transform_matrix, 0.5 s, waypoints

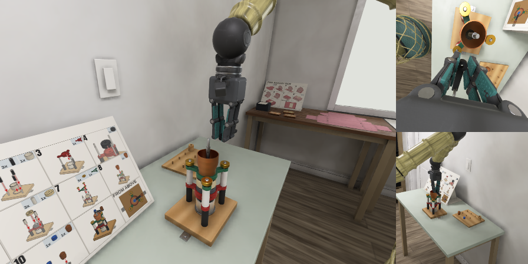R 699 -226 249, 0 -1 -100, 80 -60 0, 19. Base. Camera 769 244 423, 0 -94 -35, -100 -1 3
matrix: 0.601 0.799 -0.002 0.699 0.799 -0.601 -0.005 -0.226 -0.005 0.001 -1.000 0.249; gripper: 0.019
base: 0.000 0.000 0.000

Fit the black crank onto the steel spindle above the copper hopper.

matrix: 0.547 0.837 0.004 0.739 0.837 -0.547 0.000 -0.182 0.002 0.003 -1.000 0.288; gripper: 0.011
